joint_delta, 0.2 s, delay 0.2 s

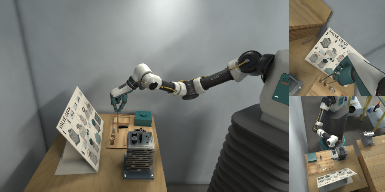R joints 18 46 98 29 -76 28, 511 -509 246, 7 -3 -100, 91 -40 8, 0, tips 15 37 124, 16 53 126, 6 45 63, -10 42 56, -22 42 51. Torso joints 401. Base. Camera 851 187 698, -52 -73 -43, -83 55 8

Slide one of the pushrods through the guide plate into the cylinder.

R518550638601404500500t501512496i502487495m500500500r500500501l500500500 B500500500
